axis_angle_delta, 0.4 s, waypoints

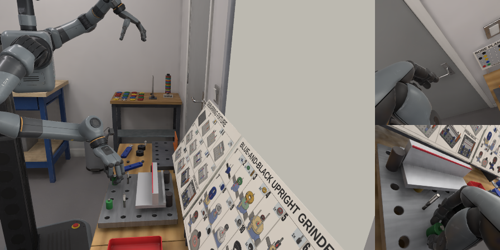R 305 -459 872, 0 -4 -100, 47 -88 3, 15, tips 17 33 123, 25 64 124, 6 63 124, -14 43 56. L 511 33 1384, 0 0 -100, -100 0 0, 96, tips 17 13 122, 29 -106 123, 6 -107 125, -18 -107 121. Base. Camera 159 -1385 1412, 41 85 -32, 91 -42 4

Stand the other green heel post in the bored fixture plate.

right position: 0.2 0.5 2.5; rotation: -0.10 -0.76 0.64 0.6; gripper: 2.1; thumb: 0.0 -0.4 0.0; index: 0.0 0.3 0.0; middle: 0.0 0.4 0.0; ring: 0.0 0.0 0.0
left position: 0.0 0.0 0.1
base: 0.1 0.0 0.0
